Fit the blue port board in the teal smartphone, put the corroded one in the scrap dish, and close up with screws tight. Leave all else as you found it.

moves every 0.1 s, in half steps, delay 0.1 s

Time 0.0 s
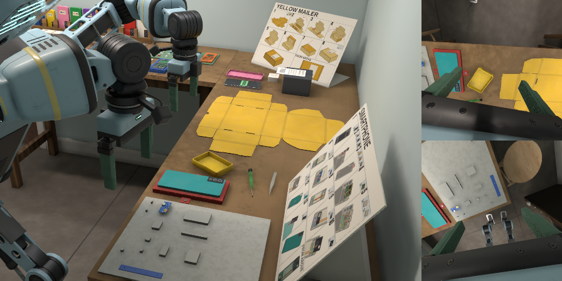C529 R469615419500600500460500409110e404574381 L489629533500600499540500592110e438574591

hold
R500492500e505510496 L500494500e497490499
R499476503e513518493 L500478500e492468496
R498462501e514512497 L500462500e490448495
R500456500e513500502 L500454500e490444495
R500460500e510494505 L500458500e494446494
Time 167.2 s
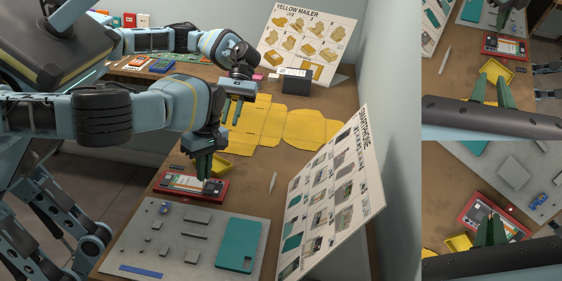C529 R504656477500600500428500431008e459586417 L520643527478570433405500531020e481608623

R500504500500382500500e501510497
R500504500500384500500
R500498500498414501500
R500490500500462500500
R501488502500522500500
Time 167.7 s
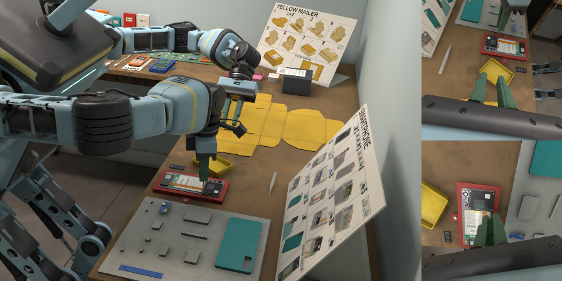C529 R504655477500600500512500401008e460589416 L520643527478570433405500531020e481608623

R498492501500576500500
R498498501500604500500e499486504
R500500500500612500500
R501500502502614499500
R501500502502616499500e497482503
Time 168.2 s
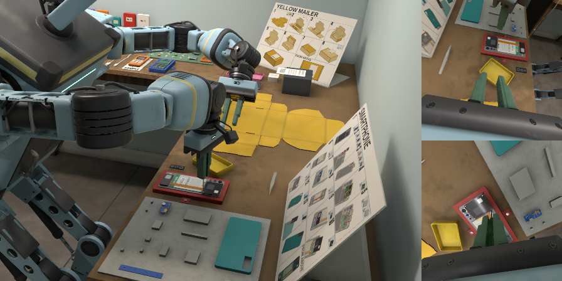C529 R504654477500600500438499422008e459586417 L520643527478570432405500531020e481607623

R500500500500618500500
R500498500500618500500
R502498499500618500500
R502500499500618500500e498482507
R500502500500618500500
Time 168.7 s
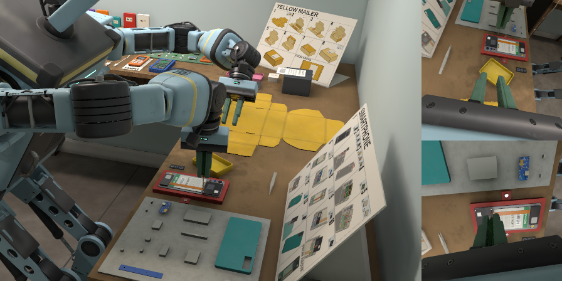C529 R504654478499600500402500521008e459582418 L520642527478570433405500531020e481608623

R500500500499618498500
R502500499500620500500e496478508
R502500499502620499500
R502500499500618500500
R499500498500618500500
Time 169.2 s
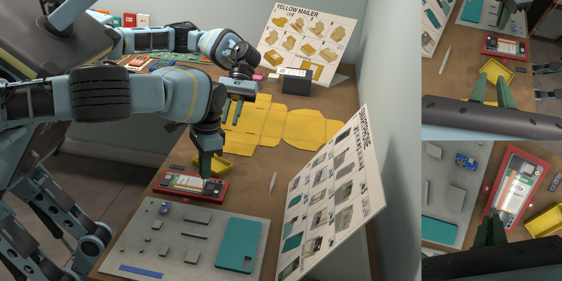C529 R504654477500600500477500597008e458577420 L520643527478570432405500531020e481608623

R500500500499618498500e496476512
R499500498500618500500
R499500498500618500500e495472517
R499500498500620500500
R500498500500596500500
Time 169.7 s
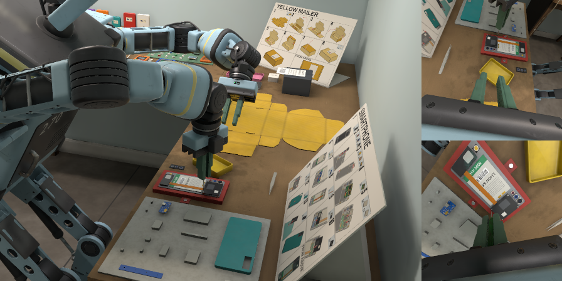C529 R504654477500600500577500563008e457571424 L520642527478570432405500531020e481608623

R500500500500548500500
R500500500500514500500
R500500500
hold
R500504500
R500512500
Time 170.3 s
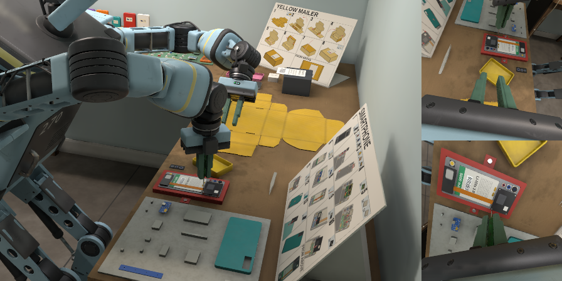C529 R504654477500600500594500534008e457568425 L520643527478570433405500531020e481608623

R500514500500478500500
R501508502500430500500
R501504502500394500500
R501504502500382500500e504522486
R501504502500382500500
